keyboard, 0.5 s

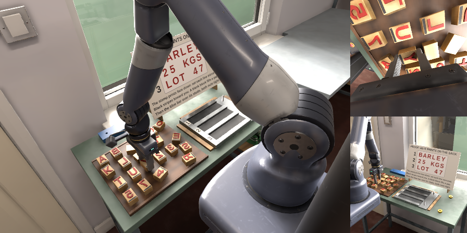R -143 581 490, -1 100 0, -66 -1 76, 39. Base. Camera 621, -5 63 78, 100 8 0

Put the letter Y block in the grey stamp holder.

> d50 r41 w70 x10
